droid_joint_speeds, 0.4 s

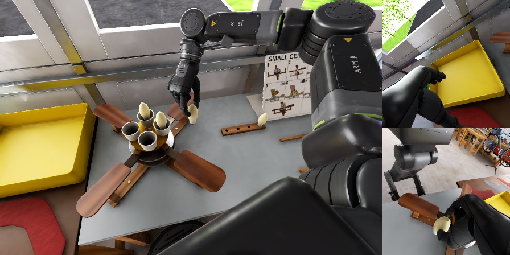R joints 104 48 -108 90 -42 86 105, 382 -209 261, -22 -11 -97, -44 90 0, 14, tips 16 27 124, 17 68 125, 6 45 62, -10 42 56, -22 41 51. L joints 117 77 -104 116 77 -69 42, 447 351 325, 0 0 -100, -100 0 0, 96, tips 15 12 123, 21 -106 124, 4 -106 125, -13 -107 122, -28 -104 102. Torso joints 356. Base. Head -28 52. Camera 61 -34 641, 54 -29 -79, -47 -88 0

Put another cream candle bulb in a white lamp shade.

[0.10, -0.54, 0.09, -0.07, 0.15, -0.33, 0.56, 1.00, 0.000, 0.000, 0.000, 0.000, 0.000, 0.000, 0.000, 0.000, 0.000, 0.000, 0.000, 0.000, 0.000, 0.000, 0.000, 0.00, 0.00, 0.00, 0.00, 0.00, 0.00, 0.00, 0.00, 0.000, 0.000, 0.000, 0.000, 0.000, 0.000, 0.000, 0.000, 0.000, 0.000, 0.000, 0.000, 0.000, 0.000, 0.000, 0.001, 0.000, 0.000, 0.000, 0.00, 0.00]
